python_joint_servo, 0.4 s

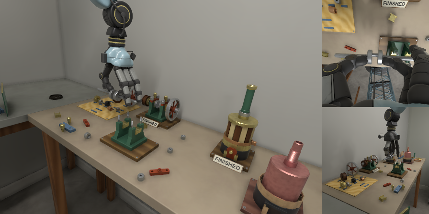R joints -29 32 -42 115 32 45 69, 635 -41 1030, -1 2 -100, -20 -98 -1, 34, tips 0 -31 158, 30 95 176, 0 26 160, -30 96 176. Torso joints 569. Base. Camera 68 -464 1253, 87 35 -36, 40 -91 9
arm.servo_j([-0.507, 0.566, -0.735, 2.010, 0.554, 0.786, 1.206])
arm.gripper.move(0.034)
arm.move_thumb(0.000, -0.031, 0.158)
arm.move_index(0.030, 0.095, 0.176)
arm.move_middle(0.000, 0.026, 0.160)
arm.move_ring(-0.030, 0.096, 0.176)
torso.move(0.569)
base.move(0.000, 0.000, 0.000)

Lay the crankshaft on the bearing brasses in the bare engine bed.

arm.servo_j([-0.371, 0.528, -0.748, 2.080, 0.529, 0.763, 1.054])
arm.gripper.move(0.019)
arm.move_thumb(0.000, -0.024, 0.155)
arm.move_middle(0.000, 0.015, 0.155)
